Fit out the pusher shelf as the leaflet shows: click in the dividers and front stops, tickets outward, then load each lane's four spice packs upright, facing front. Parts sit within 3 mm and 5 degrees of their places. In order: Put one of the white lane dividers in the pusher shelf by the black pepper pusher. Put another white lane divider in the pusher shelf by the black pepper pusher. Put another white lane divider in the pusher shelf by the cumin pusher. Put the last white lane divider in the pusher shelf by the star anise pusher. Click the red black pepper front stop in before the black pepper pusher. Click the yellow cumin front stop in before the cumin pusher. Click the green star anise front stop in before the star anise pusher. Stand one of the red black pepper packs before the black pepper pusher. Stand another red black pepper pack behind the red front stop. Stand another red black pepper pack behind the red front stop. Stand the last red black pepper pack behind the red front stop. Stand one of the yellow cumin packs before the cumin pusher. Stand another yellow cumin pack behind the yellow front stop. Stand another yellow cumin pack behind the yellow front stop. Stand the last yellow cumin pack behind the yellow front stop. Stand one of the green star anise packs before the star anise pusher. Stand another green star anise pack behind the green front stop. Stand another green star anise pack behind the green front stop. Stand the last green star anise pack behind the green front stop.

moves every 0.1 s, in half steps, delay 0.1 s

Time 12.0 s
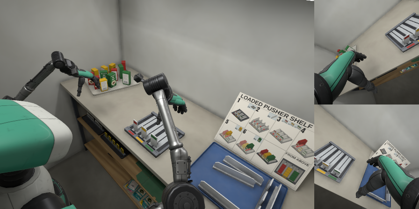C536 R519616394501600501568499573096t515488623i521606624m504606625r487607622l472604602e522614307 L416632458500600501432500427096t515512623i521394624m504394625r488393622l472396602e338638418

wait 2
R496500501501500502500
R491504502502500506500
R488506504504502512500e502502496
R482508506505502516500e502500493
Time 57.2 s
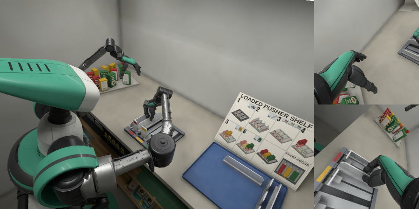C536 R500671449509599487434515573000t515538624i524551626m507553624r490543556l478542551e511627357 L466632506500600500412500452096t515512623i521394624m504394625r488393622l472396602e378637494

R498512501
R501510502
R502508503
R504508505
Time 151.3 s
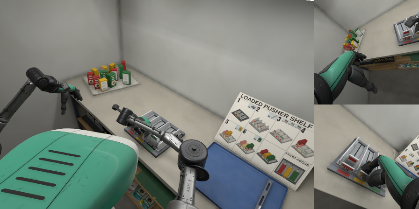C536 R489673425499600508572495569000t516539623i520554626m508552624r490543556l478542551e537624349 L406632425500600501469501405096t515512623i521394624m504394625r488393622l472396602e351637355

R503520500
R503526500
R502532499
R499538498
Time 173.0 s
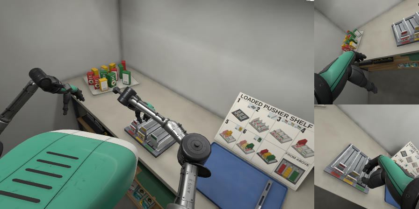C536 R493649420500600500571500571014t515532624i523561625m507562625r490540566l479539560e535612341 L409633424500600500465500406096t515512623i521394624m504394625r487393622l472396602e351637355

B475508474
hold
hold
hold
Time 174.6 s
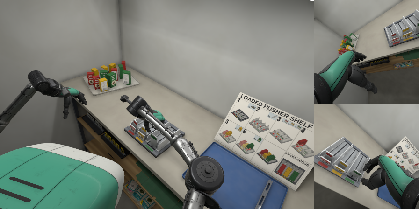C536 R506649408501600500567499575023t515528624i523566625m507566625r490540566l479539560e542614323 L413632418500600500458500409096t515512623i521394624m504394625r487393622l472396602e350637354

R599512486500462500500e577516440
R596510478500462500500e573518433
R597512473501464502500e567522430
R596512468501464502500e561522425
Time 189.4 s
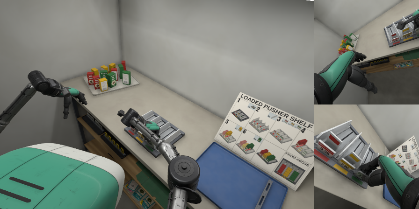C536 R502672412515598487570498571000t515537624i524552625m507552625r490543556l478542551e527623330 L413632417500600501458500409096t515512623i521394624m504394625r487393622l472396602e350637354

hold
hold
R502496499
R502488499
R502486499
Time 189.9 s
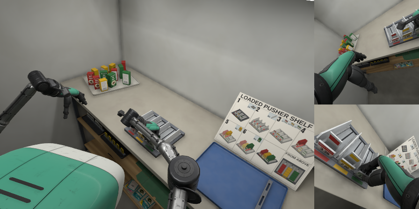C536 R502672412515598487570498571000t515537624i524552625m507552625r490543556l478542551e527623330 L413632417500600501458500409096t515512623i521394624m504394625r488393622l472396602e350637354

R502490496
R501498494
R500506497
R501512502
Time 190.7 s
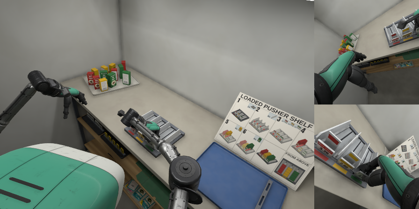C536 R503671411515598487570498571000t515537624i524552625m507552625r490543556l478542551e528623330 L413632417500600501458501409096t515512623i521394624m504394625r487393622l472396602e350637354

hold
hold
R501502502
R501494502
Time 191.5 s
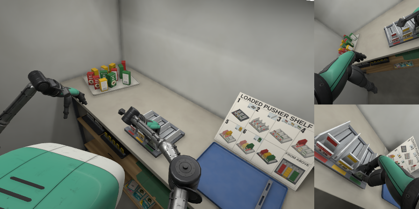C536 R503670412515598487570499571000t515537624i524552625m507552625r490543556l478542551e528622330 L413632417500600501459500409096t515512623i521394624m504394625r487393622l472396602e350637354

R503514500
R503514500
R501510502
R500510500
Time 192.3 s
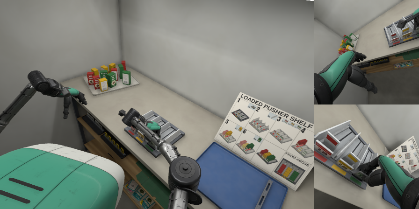C536 R504671412515598488570498571000t515537624i524552625m507552625r490543556l478542551e528623330 L413632417500600501458501409096t515512623i521394624m504394625r487393622l472396602e350637354

R502504499505500506500
R503500498507500510500
R502498496510500513500
R504494495512500513500e536496485
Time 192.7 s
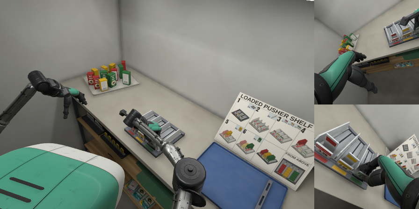C536 R504671412511599492570498571000t515537624i524552625m507552625r490543556l478542551e531623329 L413632417500600501459500409096t515512623i521394624m504394625r487393622l472396602e350637354

R505490494511500512500
R500490493
R491492492498500501500
R484492492494500495500
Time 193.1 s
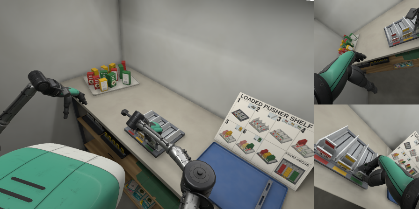C536 R503670411505600498570498571000t515537624i524552625m507552625r490543556l478542551e537623326 L413632417500600501459500409096t515512623i521394624m504394625r487393622l472396602e351637354

R481492492490500490500
R481494492487500490500
R484496492490500490500
R487496492492500493500
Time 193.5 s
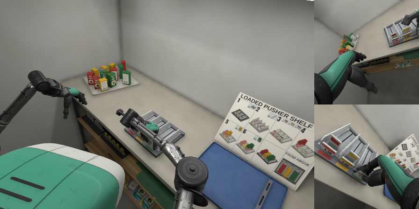C536 R500668409511599491570499571000t515537624i524552625m507552625r490543556l478542551e532621328 L413632417500600501458500409096t515512623i521394624m504394625r487393622l472396602e351637354

R491496494494500495500
R495498496495500496500t502514495i498494498m499494497
R496500498498500497500
R499500498
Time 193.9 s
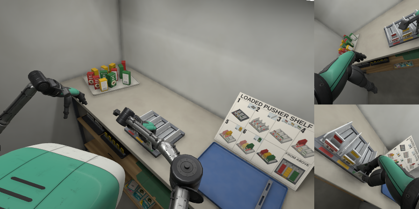C536 R498668407515598487570499571000t515537624i524553626m507552625r490543556l478542551e528621330 L413632417500600501458500409096t515512623i521394624m504394625r487393622l472396602e351637354

hold
hold
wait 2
R509500508500496500500
R516502518502492499500
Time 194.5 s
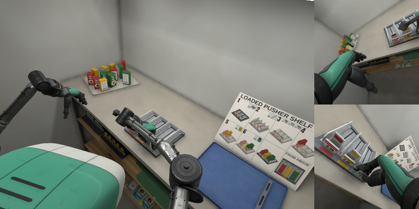C536 R498668407515598487570499571000t516537624i523553626m507552625r490543556l478542551e528621330 L413632418500600501458500409096t515512623i521394624m504394625r487393622l472396602e351637354

R520506520
R518506517
R514506512
R508506507
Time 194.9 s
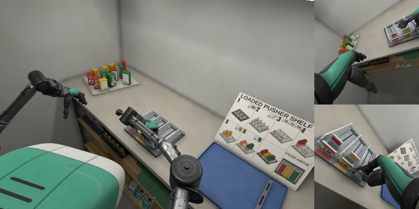C536 R502668411516598488568498574000t516537624i523553626m507552625r490543556l478542551e528621330 L413632417500600501459500409096t515512623i521394624m504394625r487393622l472396602e351637354

R502510503
R501512502
R503512500
R503512500
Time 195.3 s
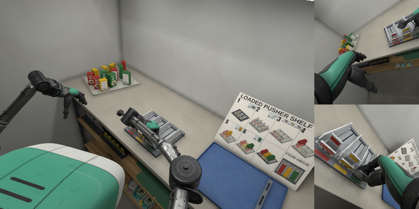C536 R502670412517598488568497574000t516537624i523553626m507552625r490543556l478542551e528622330 L413632417500600501458500409096t515512623i521394624m504394625r488393622l472396602e351637354

R500510500
R500506500
hold
hold
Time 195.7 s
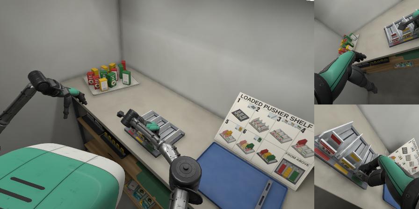C536 R502672412517598488568497574000t516537624i523553626m507552625r490543556l478542551e528623330 L413632417500600501458500409096t515512623i521394624m504394625r488393622l472396602e351637354

Rt501513496m499495498
hold
hold
R500500503501500502500t502521491i498489495m499490495r500500501l500500501
R496500505504500505500t504532484i496483492m498485491
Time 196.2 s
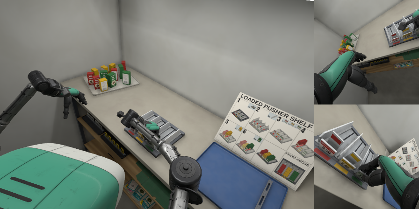C536 R502672412517598488568497574000t516537624i523553626m507552626r490543556l478542551e528623330 L413632417500600501459500409096t515512623i521394624m504394625r488393622l472396602e351637354

R500500500508500511500t504533483m498485491e521496492
R505502494514500515500t504534483i495483492m497484490r500500499
R508506491515500516500
R510510490515500516500l500500499
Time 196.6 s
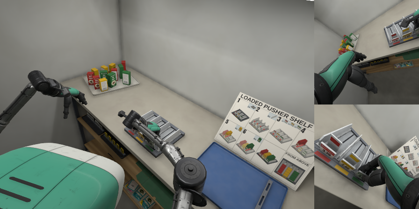C536 R502672412511599495568497573000t516538624i525552625m507552625r490543557l478542551e533623328 L413632417500600501458500409096t515512623i521394624m504394625r487393622l472396602e350636354

R508512494508500511500
R506512498i497481491m497484491
R502510499
R502510499
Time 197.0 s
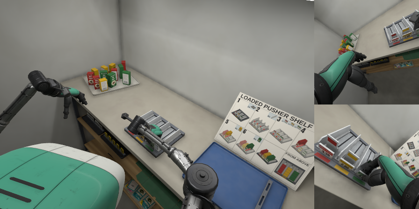C536 R503674411503600502568497573000t515538624i522553625m507552625r490543556l478542551e539625325 L413632417500600501459500409096t515512623i521394624m504394625r488393622l472396602e350636354

R502514499i496482492
R502520499
R502526499
R500530500
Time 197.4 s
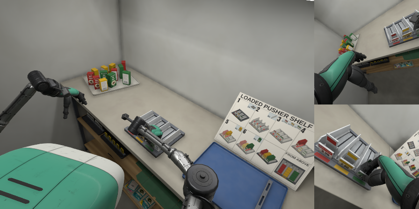C536 R504675411503600503568496573000t515538624i525552626m506551625r490543556l478542551e540625325 L413632417500600501458501409096t515512623i521394624m504394625r487393622l472396602e350636354

R500530500
R500526500
R500516500
R500506500
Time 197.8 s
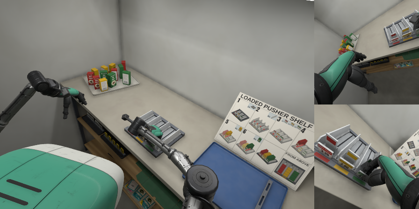C536 R504675411503600503568496573000t516538624i525552626m506551625r490543556l478542551e540626325 L413632417500600501458501409096t515512623i521394624m504394625r487393622l472396602e350636354

R500494500
R499486498
R497484500
hold
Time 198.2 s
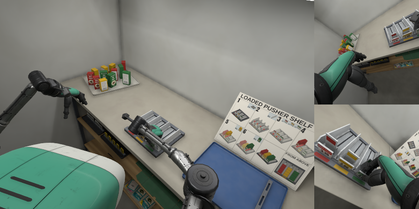C536 R504675411503600501568497573000t516538624i525552626m506552626r490543556l478542551e540626325 L413632418500600500459500409096t515512623i521394624m504394625r488393622l472396602e350637354

Rm498483489
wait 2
R499492498t502518493i497491496m499491495
R499498498t500501500i500501500m500500501
R499500498t500499500m500501500
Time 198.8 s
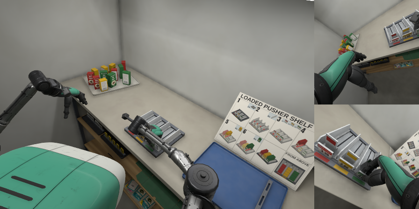C536 R504674411503600502568497573000t516537624i525552626m506552626r490543556l478542551e540626325 L413632418500600500458500409096t515512623i521394624m504394625r488393622l472396602e350636354

R499498498t500499500i500502500m500502500
R500492500t500498500i500502500m500502499
R500482500t500498499i500502499m500502499e502484499
R500468500t500494500i499508500m500510499r500500503l501499503
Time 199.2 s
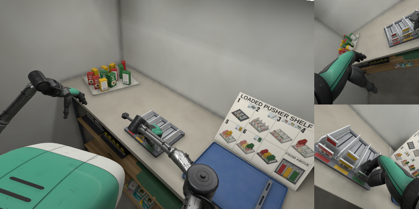C536 R504673411503600502568497573005t516535625i525555626m507554626r490543556l478542551e540625325 L413632418500600501459500409096t515512623i521394624m504394625r487393622l472396602e350636354

R502460499500500500500t500496500i499506500m500511499r500499503
R502452499t500498500m499511499r500498507l501498506
R502448499r500499504l500499503
R501440502
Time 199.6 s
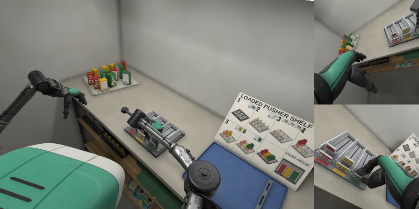C536 R504663411503600502568496573016t515531624i524561626m506563624r490541561l479540555e540621325 L413632417500600501459500409096t515512623i521394624m504394625r488393622l472396602e350637354

R503432500m500499501r500500502l500500502
R516424495500498500500i499500500m501496501e506462491
R534422489500496500500r500500502e522460479
R563434478498492501500r500500502l500500502
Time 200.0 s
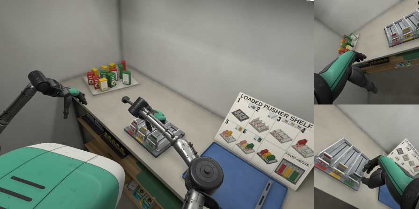C536 R506648411503600502567497574016t516532624i524561626m506563625r490541563l478539557e540614324 L413632418500600500458500409096t515512623i521394624m504394625r487393622l472396602e351637354

R587450470498490501500
R596460461498488501500r500500502l501500501
R594462455498488501500r500499501l501500501
R589464449498488501500e565498434
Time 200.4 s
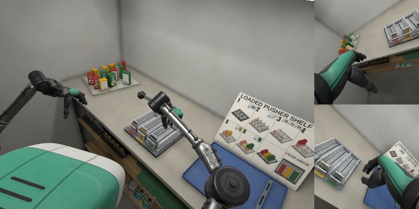C536 R524638403502600501561498579015t516532624i523561626m507562625r490541565l479539559e552611315 L413632418500600500458500409096t515512623i521394624m504394625r487393622l472396602e350637354

R587464443498488501500e561492427
R582462436498488501500
R577462430498488501500
R571464425498486501500
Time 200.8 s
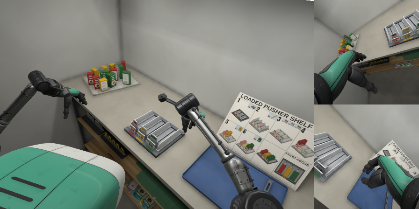C536 R543630390501600501554499584015t516532624i523561626m507562625r490540566l479539560e565610300 L413632418500600500458500409096t515512623i521394624m504394625r487393622l472396602e351637354

R565462424498486501500
R555464424498488501500
R545470429498490501500
R533476443498492501500e516498448
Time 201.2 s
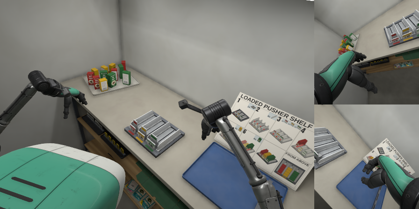C536 R556622374500600501545499589015t516532624i523561626m507562625r490540566l479539560e574612283 L413632417500600500458500409096t515512623i521394624m504394625r487393622l472396602e351637354

R522482459498494501500
R510490480
hold
R500500500
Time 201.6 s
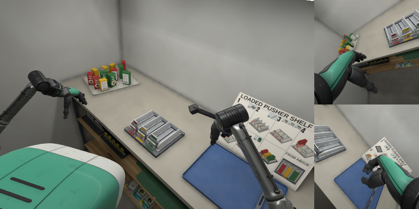C536 R560619366500600500542500591015t516532624i523561626m507562625r490540566l479539560e576612274 L413632417500600501458500409096t515512623i521394624m504394625r487393622l472396602e350637354

R500500500
hold
B502504498
B506512494
B510521489
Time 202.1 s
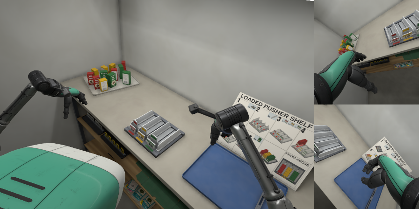C536 R560619366500600500542500591015t516532624i523561626m507562625r490540566l479539560e576612275 L413632418500600501458501409096t515512623i521394624m504394625r488393622l472396602e350637355

B514529485
B518537481
B522543477
B525549474
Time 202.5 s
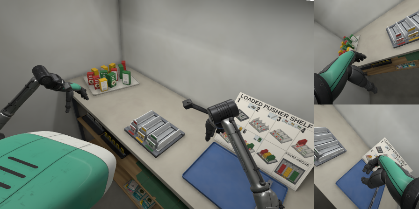C536 R556619372500600500546500589015t516532624i523561626m507562625r490540566l479539560e568612280 L411632430500600501454501411096t515512623i521394624m504394625r488393622l472396602e346637370

B528554472
B530557470
B531559468
B532561467
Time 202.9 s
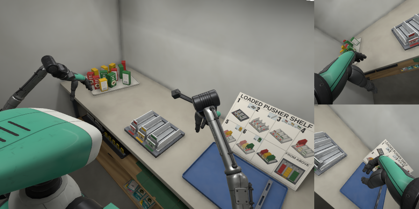C536 R548619383500600500553500585015t516532624i523561626m507562625r490540566l479539560e553612290 L409632453500600501447501415096t515512623i521394624m504394625r487393622l472396602e339637399

B532561468
B531560469
B529557470
B527553472
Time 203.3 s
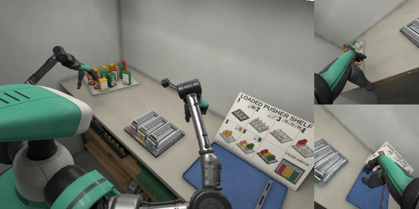C536 R541619397500600500561500579015t516532624i523561626m507562625r490540566l479539560e537612304 L409632480500600500439500421096t515512623i521394624m504394625r488393622l472396602e335637432

B524548475
B521543477
B518536481
B514528485
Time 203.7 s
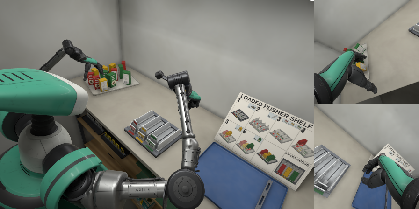C536 R536619409500600500567500574015t516532624i523561626m507562625r490540566l479539560e524612316 L412633502500600500433500426096t515512623i521394624m504394625r487393622l472396602e333637460

B510519490
B506511494
hold
hold
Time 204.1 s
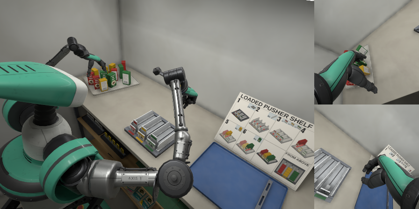C536 R535619414500600500570500572015t516532624i523561626m507562625r490540566l479539560e520612321 L413633511500600500431500428096t515512623i521394624m504394625r487393622l472396602e334637472

hold
hold
hold
hold
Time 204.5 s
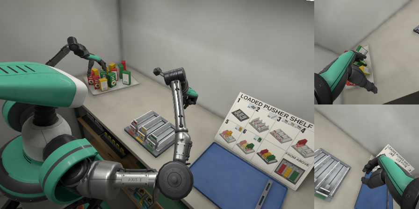C536 R535619413500600500570500571015t516532624i523561626m507562625r490540566l479539560e520612321 L413632510500600501431500428096t515512623i521394624m504394625r487393622l472396602e334637472

hold
hold
hold
Li501500500r500507501l500501501
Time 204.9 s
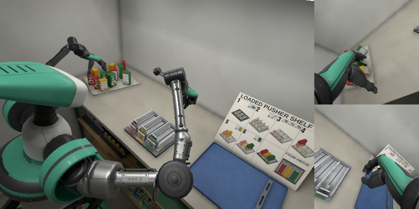C536 R535619413500600500570500572015t516532624i523561626m507562625r490540566l479539560e520612321 L413632510500600501431500428096t515512623i521394624m504394625r487393622l472396602e333637472

Li502500500m501500500r500533498l501518507
Lm502500500r501562474l505549500
Li502500500r502556453l507563474
Lr500532450l505545454
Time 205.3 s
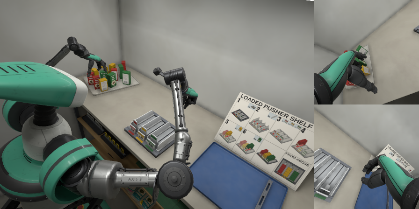C536 R535619413500600500570500572015t516532624i523561626m507562625r490540566l479539560e520612321 L413632510500600501431500428096t515512623i523394624m505394625r490443610l475430608e333637472

Lr501508471l501517459
Lr501501488l500500479
Lr501500495l501500496
L500504510500502500500t500495501i500508501m500505500l501500497
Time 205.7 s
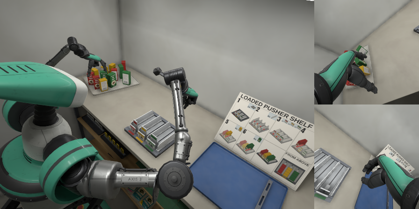C536 R535619413500600500570500572015t516532624i523561626m507562625r490540566l479539560e520612321 L413632510500600501431500428096t515512623i524395624m506394625r490460568l478461562e334637472

L500514533500506500500t500490501i500514501m500511500
L496524558500510500500t500489501i500514501m500512500
L493532580500514500500t500487500i500511500m500512500
L485538591500516500500t500488500i500510500m500512500
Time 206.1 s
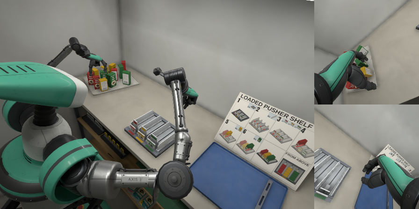C536 R535619413500600500570500572015t516532624i523561626m507562625r490540566l479539560e520612321 L413636519500600500427500432080t515502624i524409626m506405625r490460566l479461560e335638472

L479540593502518499500t500489500i500504500m500511500
L470538590502520499500i500504500m500505500
L459536586502520499500
L456536575503520500500t500486499i499508499m500505499r500499498l500500498
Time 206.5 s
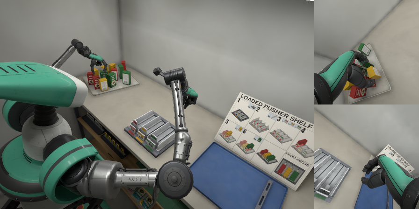C536 R535619413500600500570500572015t516532624i523561626m507562625r490540566l479539560e520612321 L407645539500600499418500443059t515490624i524416626m506416625r490460566l479461560e340641474

L457534560503516500500t500498500i500501500m500502500r500499500l501500500
L464528542500512500500t500502500l500500501
L473524528500508500500r500500501l500500501
L485520516503506500500
